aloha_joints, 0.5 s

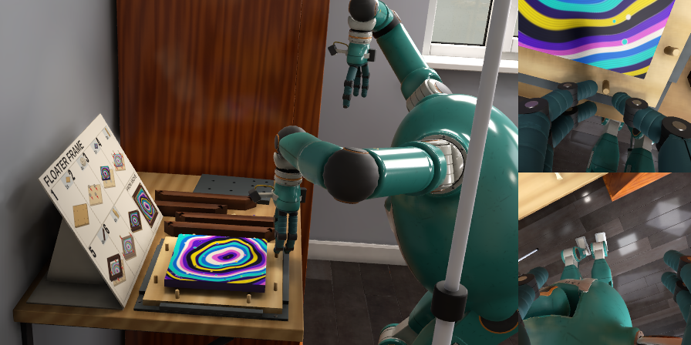R joints 147 83 -69 129 -41 101 5, 281 -177 283, 0 0 -100, -17 -99 0, 113, tips 0 -65 145, 12 64 147, -12 65 146. L joints 100 96 -72 138 -84 83 0, 364 282 51, 3 5 -100, 41 -91 -3, 14, tips 0 16 145, 12 -15 147, -12 -15 146. Torso joints 400. Base. Camera 123 1587 736, 21 -91 -36, -97 -24 5
[1.747, 1.673, -1.259, 2.401, -1.473, 1.443, -0.003, 0.11, 0.000, 0.016, 0.145, 0.012, -0.015, 0.147, -0.012, -0.015, 0.146, 2.558, 1.450, -1.206, 2.254, -0.724, 1.768, 0.090, 0.89, 0.000, -0.065, 0.145, 0.012, 0.064, 0.147, -0.012, 0.065, 0.146, 0.400, 0.000, 0.000, 0.000]

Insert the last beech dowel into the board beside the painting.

[1.867, 1.351, -1.340, 2.271, -1.428, 1.781, 0.145, 0.11, 0.000, 0.016, 0.145, 0.012, -0.014, 0.147, -0.012, -0.015, 0.146, 2.555, 1.450, -1.208, 2.256, -0.726, 1.765, 0.090, 0.89, 0.000, -0.065, 0.145, 0.012, 0.064, 0.147, -0.012, 0.065, 0.146, 0.401, 0.000, 0.000, 0.000]
